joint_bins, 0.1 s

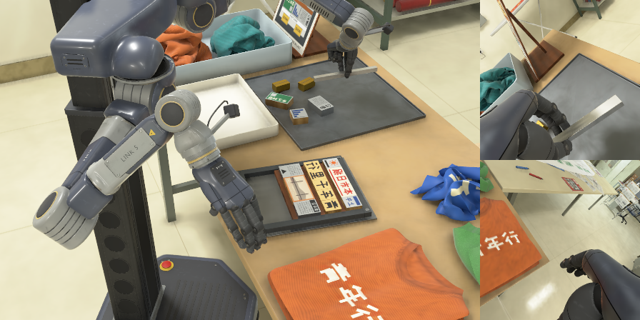R joints 107 69 -53 128 66 -104 38, 302 -439 267, 0 0 -100, 82 -57 0, 96, tips 15 -12 123, 21 106 124, 4 106 125, -13 107 122, -28 104 102. L joints 50 97 -121 73 78 -87 135, 483 467 94, 1 0 -100, 34 -94 0, 9, tips 15 -32 125, 24 -57 125, 7 -57 126, -10 -42 57, -22 -41 51. Torso joints 555. Base. Camera 475 -1293 1063, -15 79 -60, 99 16 -4

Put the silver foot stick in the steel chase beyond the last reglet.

129 127 127 129 127 129 127 255 128 128 128 128 128 128 128 128 128 128 128 128 128 128 128 122 129 128 144 123 129 134 0 128 128 128 128 128 128 128 128 128 128 128 128 128 128 128 129 128 128 128
